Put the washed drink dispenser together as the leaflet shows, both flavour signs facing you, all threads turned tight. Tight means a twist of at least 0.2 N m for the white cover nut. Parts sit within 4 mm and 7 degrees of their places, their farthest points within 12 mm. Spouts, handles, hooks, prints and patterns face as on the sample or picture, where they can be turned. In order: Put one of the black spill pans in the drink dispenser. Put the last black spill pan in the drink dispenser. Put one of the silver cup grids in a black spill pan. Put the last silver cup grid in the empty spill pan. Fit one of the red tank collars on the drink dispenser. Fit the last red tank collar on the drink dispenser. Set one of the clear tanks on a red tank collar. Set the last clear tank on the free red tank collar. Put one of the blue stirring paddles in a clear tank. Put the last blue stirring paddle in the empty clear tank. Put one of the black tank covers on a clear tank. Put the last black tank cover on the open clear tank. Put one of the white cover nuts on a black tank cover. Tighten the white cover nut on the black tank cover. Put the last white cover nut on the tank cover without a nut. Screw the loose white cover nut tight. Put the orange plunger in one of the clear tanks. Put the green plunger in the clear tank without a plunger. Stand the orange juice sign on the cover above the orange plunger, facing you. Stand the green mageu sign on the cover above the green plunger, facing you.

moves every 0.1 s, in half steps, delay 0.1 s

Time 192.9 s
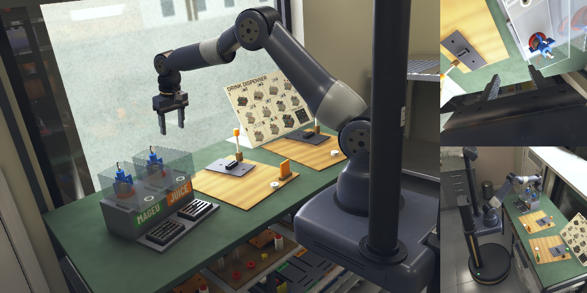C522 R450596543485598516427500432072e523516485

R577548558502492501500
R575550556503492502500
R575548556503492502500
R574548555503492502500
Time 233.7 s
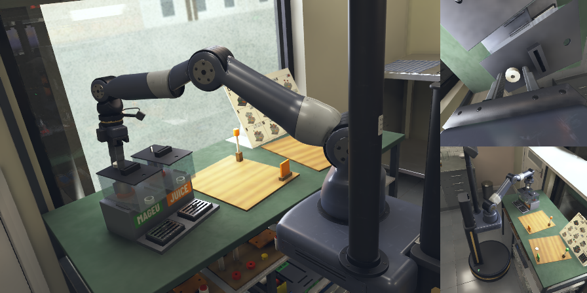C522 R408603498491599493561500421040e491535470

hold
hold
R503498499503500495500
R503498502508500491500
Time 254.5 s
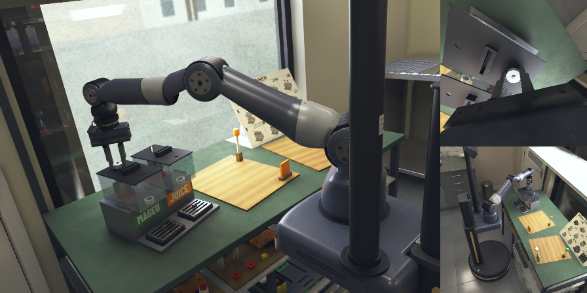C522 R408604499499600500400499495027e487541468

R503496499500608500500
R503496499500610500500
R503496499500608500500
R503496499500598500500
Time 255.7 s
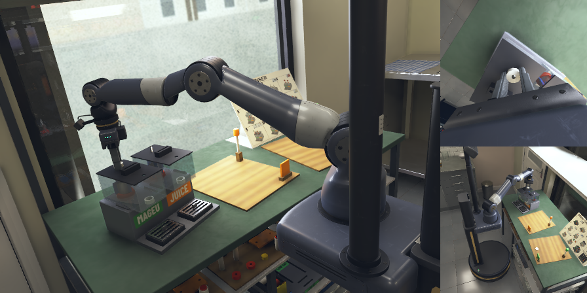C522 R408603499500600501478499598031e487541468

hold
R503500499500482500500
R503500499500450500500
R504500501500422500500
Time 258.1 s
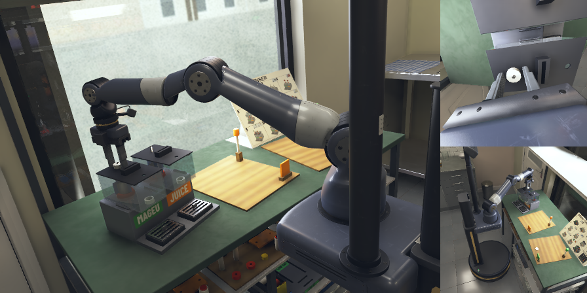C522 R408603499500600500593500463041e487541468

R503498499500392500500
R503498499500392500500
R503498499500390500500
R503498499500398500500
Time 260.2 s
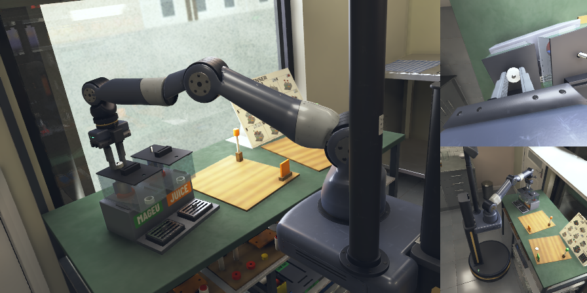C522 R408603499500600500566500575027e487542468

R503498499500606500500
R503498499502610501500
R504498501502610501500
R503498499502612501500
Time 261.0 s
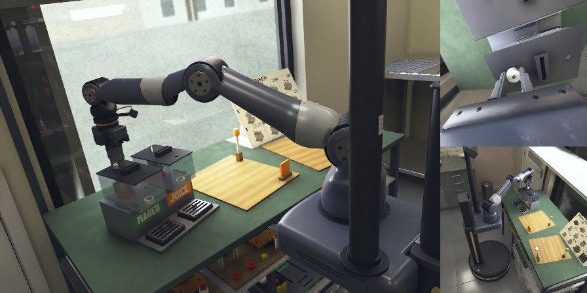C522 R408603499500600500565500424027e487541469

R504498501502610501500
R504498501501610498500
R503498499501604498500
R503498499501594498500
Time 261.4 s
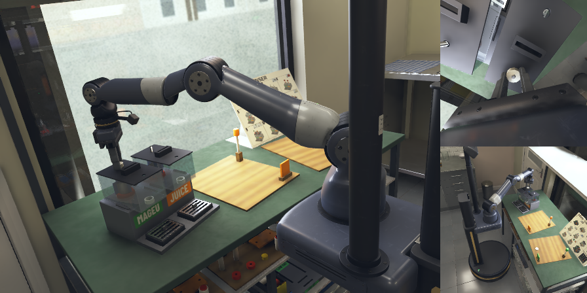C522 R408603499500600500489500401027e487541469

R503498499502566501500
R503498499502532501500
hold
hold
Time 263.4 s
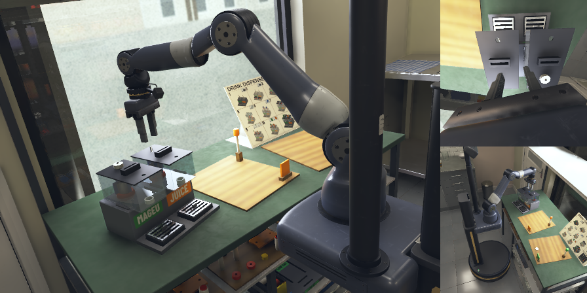C522 R438589512500600500464500407044e512513471

R602522543500488500500
R599520543500488500500
R600522545500488500500
R602522543500488500500
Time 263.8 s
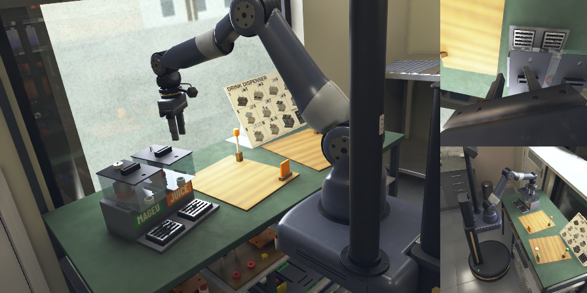C522 R457593520500600500472500404044e520507472

R600522542501488498500
R600522542501488498500
R602522543500488500500
R602522543500488500500
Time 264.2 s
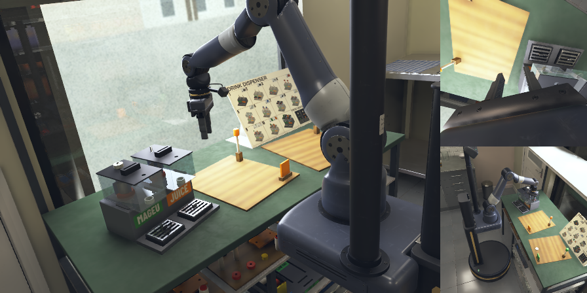C522 R481599530500600500482500402044e533503475

R600522542501488498500
R600522542501488498500
R600522542500488500500
R599524543500490500500
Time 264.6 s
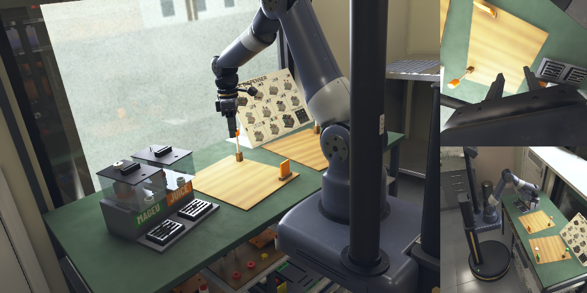C522 R502604540500600500491500400044e541502479

R599524543501490498500
R598524541501488498500
R598522541501488498500
R600522542500488500500
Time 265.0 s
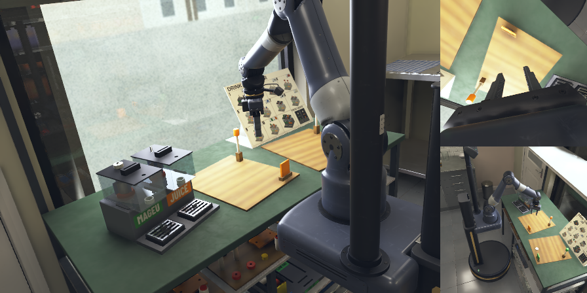C522 R524610549500600500500500400044e548503485

R597522542500488500500
R600524542501488498500
R598524541501488498500
R600522542501488498500
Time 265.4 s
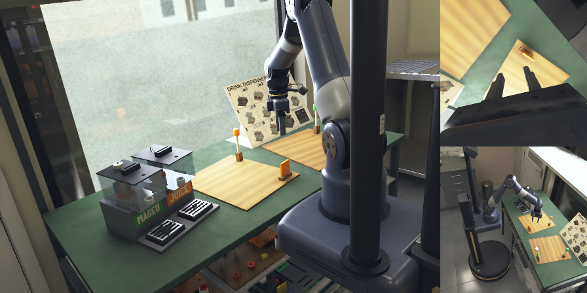C522 R542614557500600500508500400044e554506491

R597522542500488500500
R597524542500488500500
R598526541501488498500
R598528541501488498500
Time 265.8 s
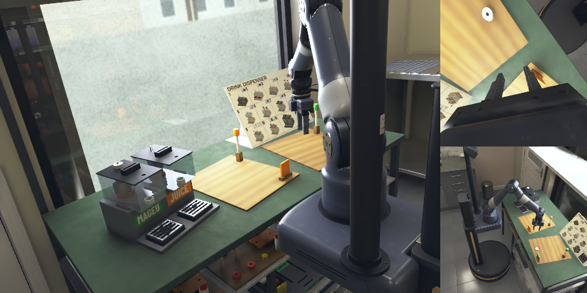C522 R566620567500600500518500402044e566513501

R595532538501488498500
R590542538501490498500
R581552534500490500500
R564562527500492500500
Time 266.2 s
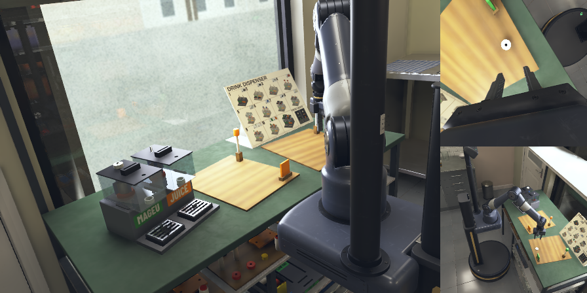C522 R584627575500600500525500403044e574520507

R542562517
R520548506503498499500
R504532501
R498516499
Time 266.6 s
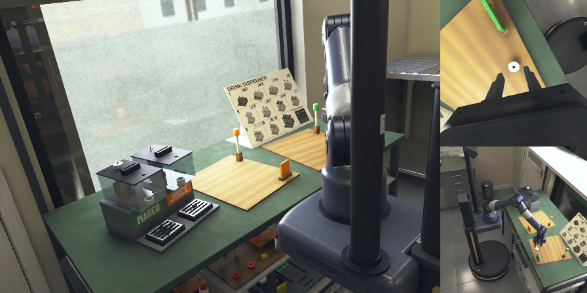C522 R594641579500600500530500404044e580531515

R498510499
R499504497
hold
hold
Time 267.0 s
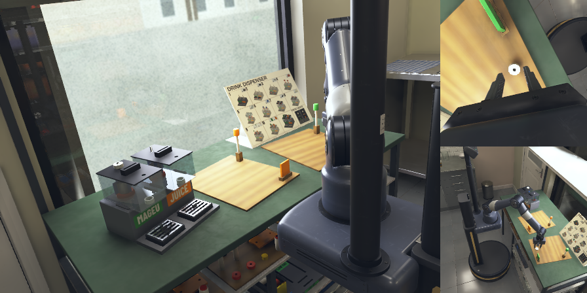C522 R594643579500600500530500404044e580532515

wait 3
R497498498
hold
R497500498
hold
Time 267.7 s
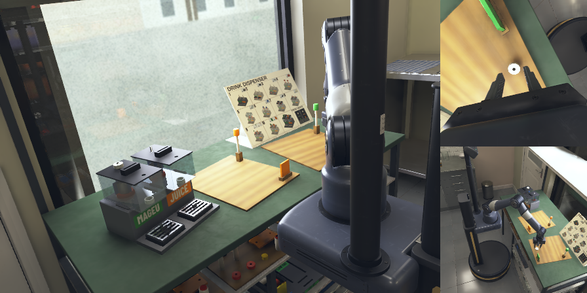C522 R594643579500600501529500404044e580532515

hold
hold
R499512497
R501528498498500499500
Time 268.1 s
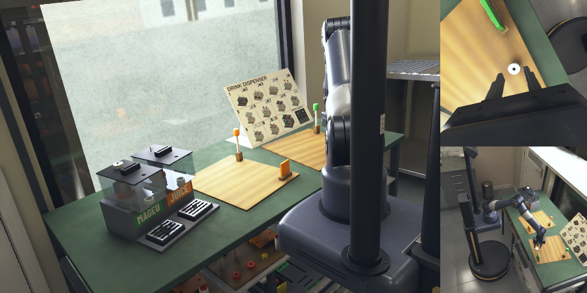C522 R594643579500600501529501404044e580532515

R501536498
R501536498
R499524497
R499514497
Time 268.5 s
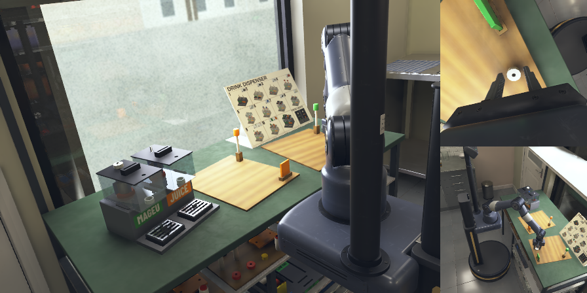C522 R594651579500600500529499404044e580537518

hold
hold
R500498500502500501460
R501498498500500500460
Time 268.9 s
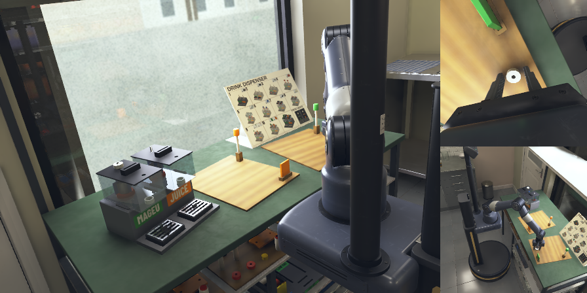C522 R594652579500600500530500404042e580537518

R501498498500500500463
hold
hold
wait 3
R497480498
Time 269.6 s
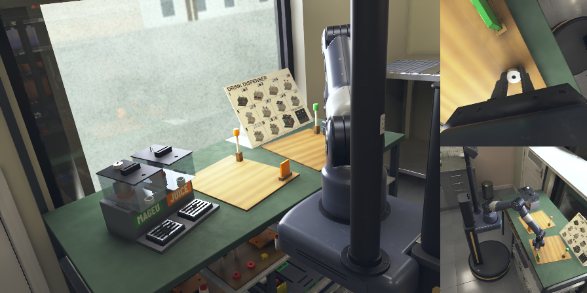C522 R594652579500600500530500404027e580537518

R491458496500498500500
R469442488500490500500
R444434479500480500500
R422434473500474500500
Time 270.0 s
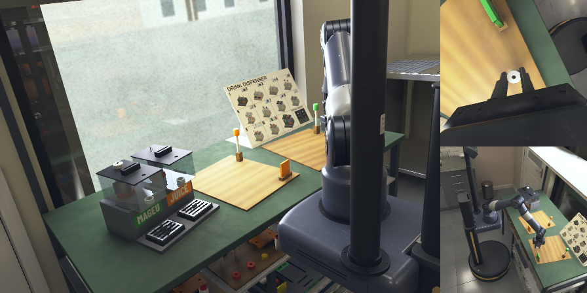C522 R591645578500600500532500405027e578532515

R411444471500470500500
R405452469500468500500
R402454467499468502500
R402458467499468502500
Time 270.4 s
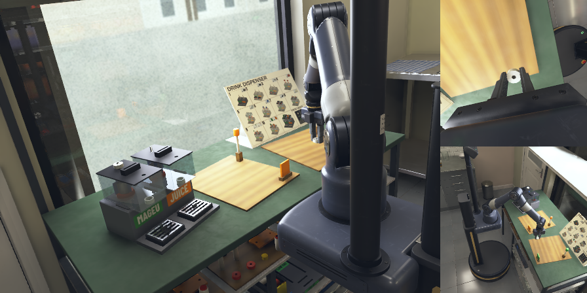C522 R570631571501600501555500416027e565518506

R400460465499466502500
R400462465500466500500
R400462465500468500500
R400462465499468502500
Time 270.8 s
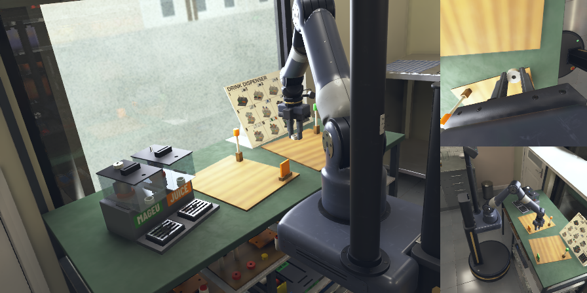C522 R551624565500600500572500430027e557513500

R402462467499466502500
R402460467500466500500
R402462467500466500500
R400462465499466502500
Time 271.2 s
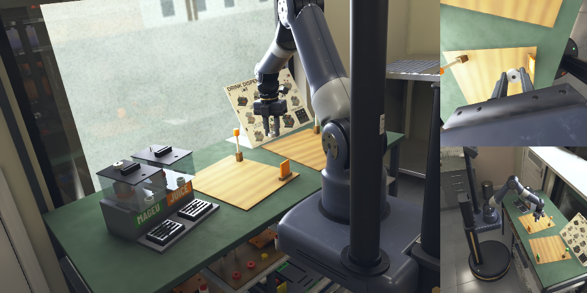C522 R529616558501600500587500450027e548508493

R402462467499468502500
R400462465499468502500
R400462465500466500500
R402462467500466500500
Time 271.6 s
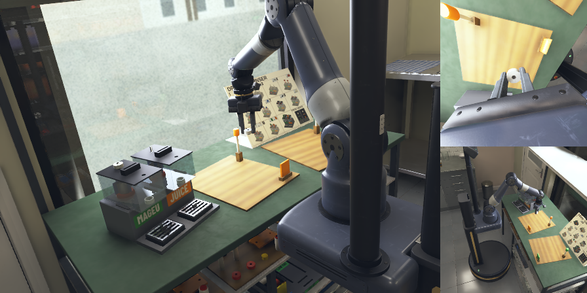C522 R505607550501600500597499477027e538506485

R402462467499466502500
R403462468499468502500
R402462467499468502500
R402462467499468502500
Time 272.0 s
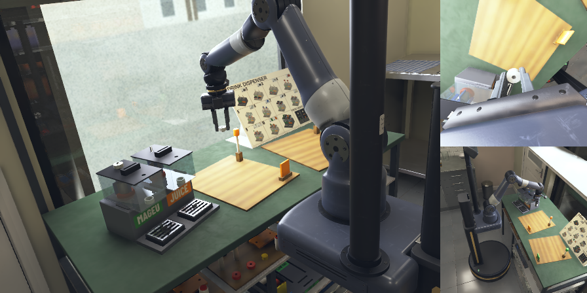C522 R486599544501600500600499499027e531507483

R402462467502466501500
R403464465502466501500
R404462466499468502500
R403464468499468502500
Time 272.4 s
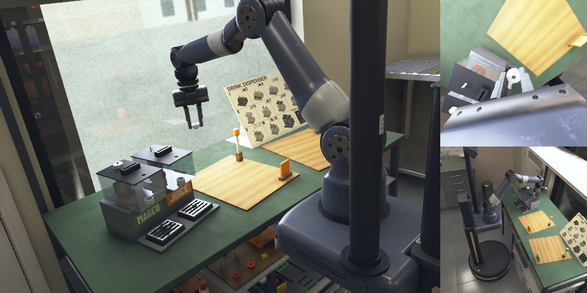C522 R461590536500600500596499527027e519512480

R402468467500466500500
R398478464500464500500
R403490465499466502500
R420514472499472502500
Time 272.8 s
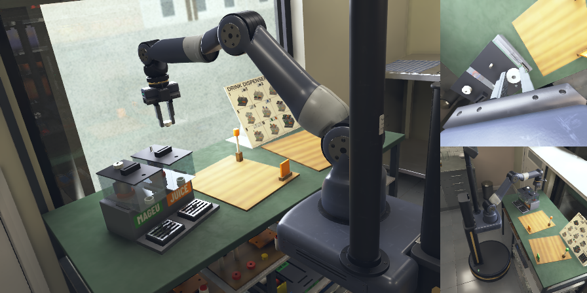C522 R439585529501600500586499551027e505524480

R443536480499480502500
R471540490
R493530495502496501500
R503516499
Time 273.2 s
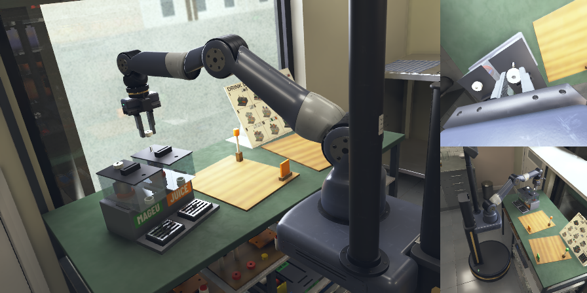C522 R428591525501600499580500561027e499531480

R504508501
hold
hold
R503498499
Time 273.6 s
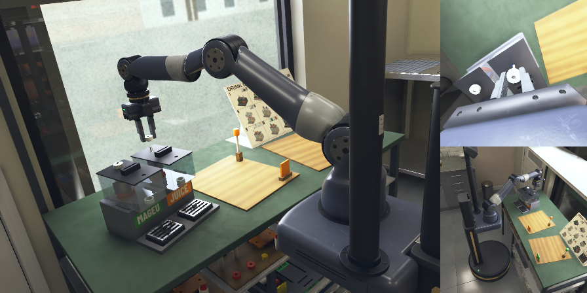C522 R428594525500600500579500561027e499531480

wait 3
R504498501
R506498502
hold
hold
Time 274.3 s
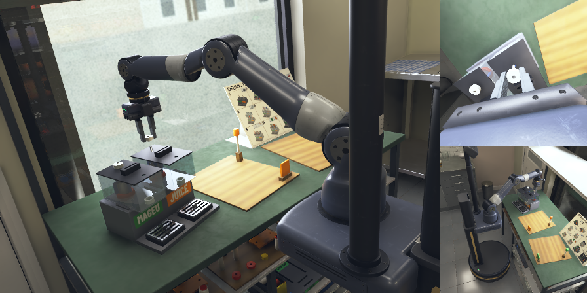C522 R428594526500600500579500561027e499531480

hold
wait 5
R503510499
R503522499
R503524499
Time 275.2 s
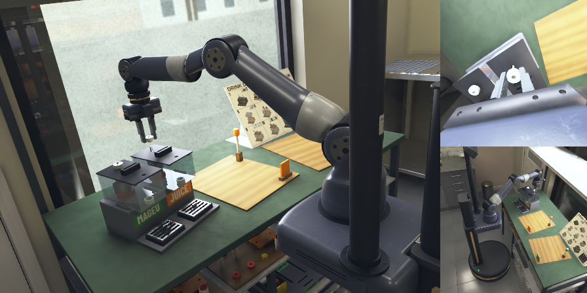C522 R428596526500600500579500561027e499531480

R503520499
R503520499
R503518499
R503516499
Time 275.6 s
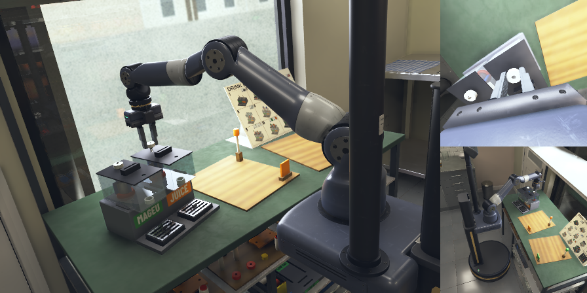C522 R428601526500600500579500561027e499532480

R503514499
R503508499
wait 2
R504498501
R504496501500506500500
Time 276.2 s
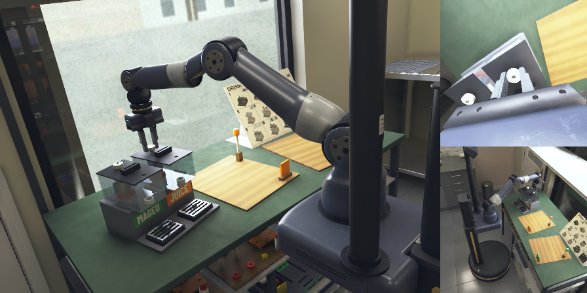C522 R428603526500600500579500561027e498532481

R504496501500532500500
R503496499500562500500
R503496499499586502500
R503496499499600502500
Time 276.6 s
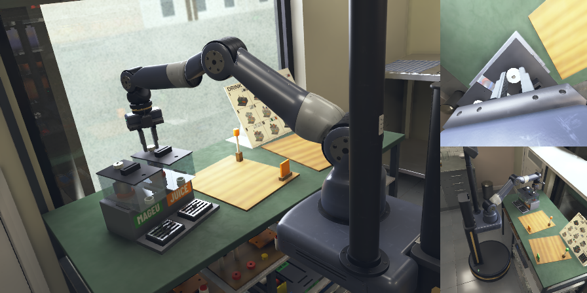C522 R428603526500600500597499525027e499532481

R503496499500606500500
R503496499502606501500
R503496499502606501500
R503496499500606500500
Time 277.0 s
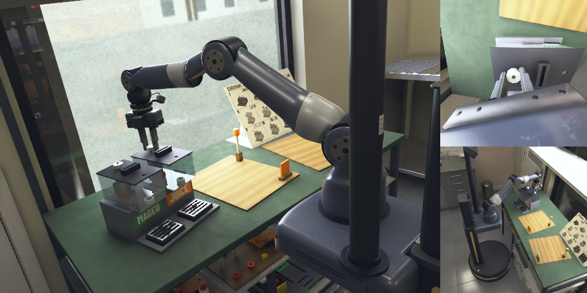C522 R429603526501600500585500448027e499532481

R503496499499606502500
R502496501502606501500
R500496500500606500500
R500496500502606501500
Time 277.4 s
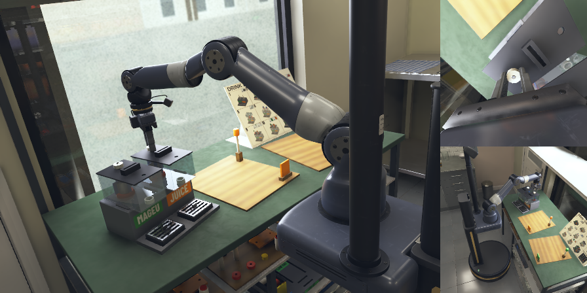C522 R429603525501600500523500403027e499532481

R500496500502608501500
R502496501502606501500
R501496503502608501500
R501496503502606501500
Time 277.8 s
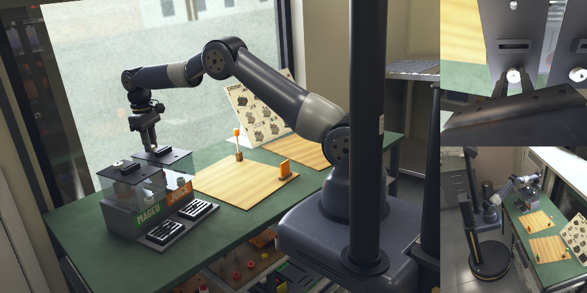C522 R429603525500600499446500416027e499532481

R501496503502606501500
R501496503502608501500
R501496503503606499500
R502496504503606499500
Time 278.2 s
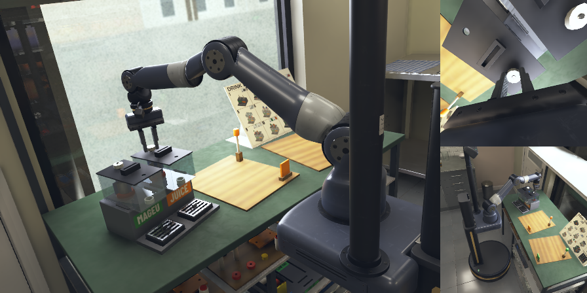C522 R429603525500600499402500478027e499532481

R502494504503608499500
R502494504503608499500
R502494504503608499500
R503494502501606498500
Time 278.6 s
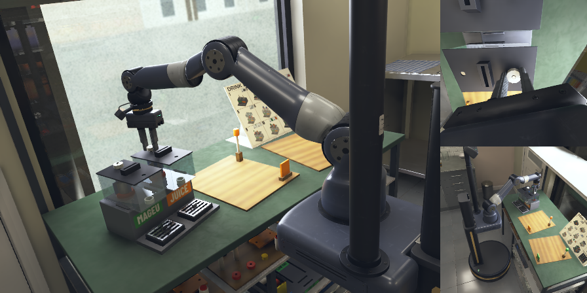C522 R428603525500600499411500547027e499532481

R503494502501606498500
R505494503501604498500
R505494503501594498500
R505494503501578498500
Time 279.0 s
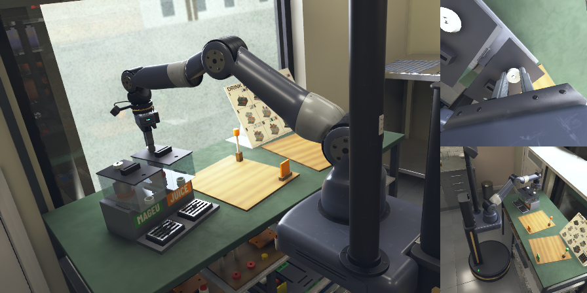C522 R428603525499600500477500597027e499531480

R504494501501546498500
R504494501500516500500
hold
hold
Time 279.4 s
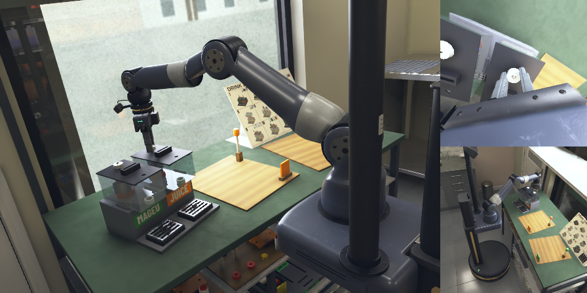C522 R428603525500600500498500600027e499531480

R504494501500500500512
hold
hold
hold
R503500499500482500500
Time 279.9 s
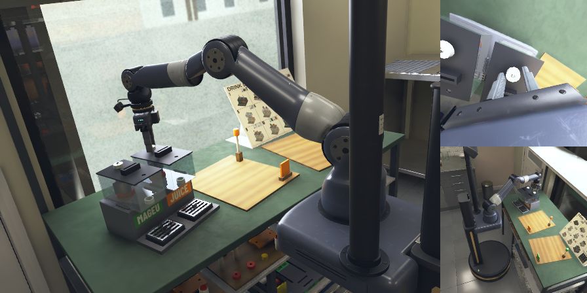C522 R428602526499600500498500600039e499531481

R503500499500450500500
R503498499500422500500
R503498499500404500500
R503498499500394500500
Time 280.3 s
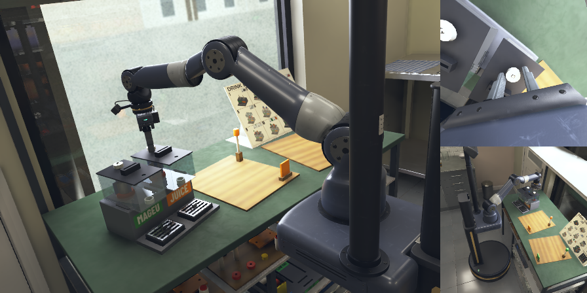C522 R428602526500600500457500590039e499531481

R503498499500390500500
R503498499500390500500
R504498501500390500500
R504498501500390500500
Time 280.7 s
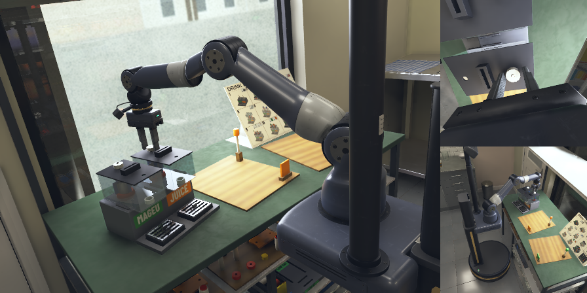C522 R428602526500600500409500541039e499532481

R503498499500392500500
R503498499500390500500
R503498499500390500500
R503498499500392500500
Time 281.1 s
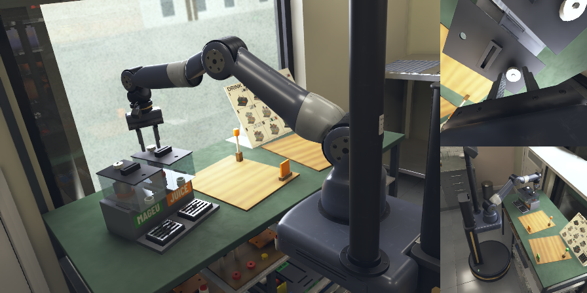C522 R428602526500600500408500460039e499532481

R503498499500390500500
R503498499500390500500
R503498499500392500500
R503498499500390500500
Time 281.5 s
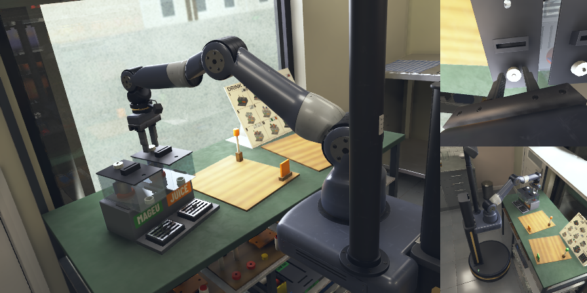C522 R428602526500600500476500403039e499532481

R503498499500390500500
R503498499500392500500
R503498499500390500500
R503498499500390500500
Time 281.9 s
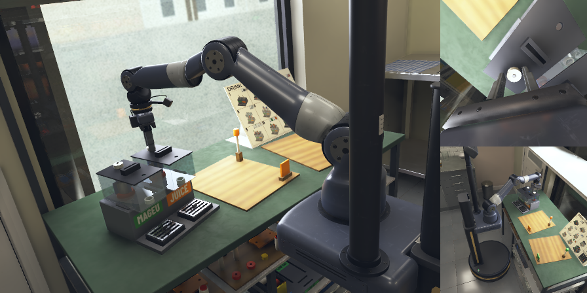C522 R428602526500600500545500411039e499532481

R503498499500390500500
R503498499500390500500
R503498499500390500500
R504498501499392502500
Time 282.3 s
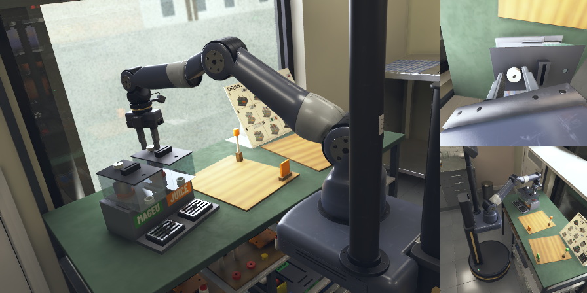C522 R428602526500600500598500482039e498532481

R504498501499392502500
R503498499500396500500
R501498498500408500500
R503498499500436500500
